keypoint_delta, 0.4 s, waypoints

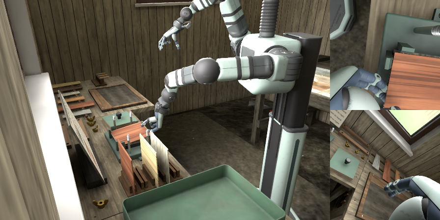R 19 250 1438, 0 100 0, -100 0 -8, 81, tips 13 -11 103, 20 89 104, 5 90 105, -9 34 56. L -110 541 1047, -90 41 9, -42 -91 -6, 15, tips 12 -26 104, 20 -52 105, 5 -55 106, -9 -34 55. Base. Camera 611, -1 40 92, 100 3 0

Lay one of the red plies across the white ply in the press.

R500500499500500501500500501t500500500i500500500m500500500r500500501 L525496510496489499504507501t500504500i500493501m500496501r500500500
